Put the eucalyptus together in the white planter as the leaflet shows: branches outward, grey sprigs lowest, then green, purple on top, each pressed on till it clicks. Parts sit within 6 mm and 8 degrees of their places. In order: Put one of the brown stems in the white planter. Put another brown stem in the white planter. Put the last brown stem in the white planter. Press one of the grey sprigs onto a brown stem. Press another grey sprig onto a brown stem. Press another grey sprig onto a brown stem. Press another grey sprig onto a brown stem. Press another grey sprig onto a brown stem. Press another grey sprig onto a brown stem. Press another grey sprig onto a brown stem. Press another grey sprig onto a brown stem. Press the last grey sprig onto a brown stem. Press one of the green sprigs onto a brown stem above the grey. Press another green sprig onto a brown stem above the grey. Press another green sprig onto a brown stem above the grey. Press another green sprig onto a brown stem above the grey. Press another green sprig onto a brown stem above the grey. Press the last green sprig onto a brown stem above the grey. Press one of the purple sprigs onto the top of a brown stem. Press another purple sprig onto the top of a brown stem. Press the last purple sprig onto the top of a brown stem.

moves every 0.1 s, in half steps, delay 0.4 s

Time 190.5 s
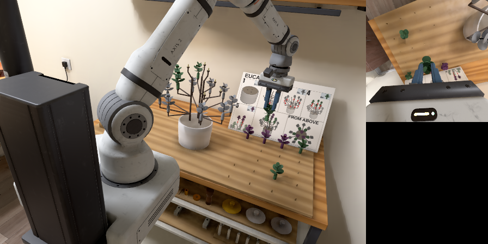C529 R584593464500600499421501561019e516490418

R423432562500490502500
R423436562500490502500
R417444566500490500500
R416454568500490500500
R418466568500490500500
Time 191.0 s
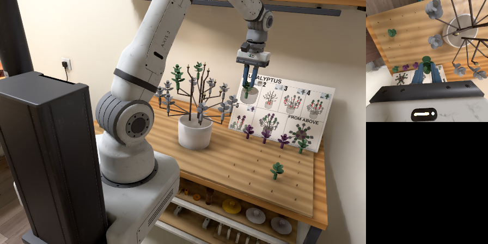C529 R564576479500600499416501554019e502484419

R426482560500492502500
R445498545500494502500
R466510527502496501500
R484510512
R495506503
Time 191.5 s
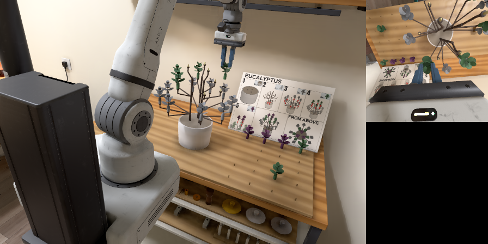C529 R544566495501600499411501546019e493482422

R500500500
hold
hold
R500500500
R500502502
R500506502
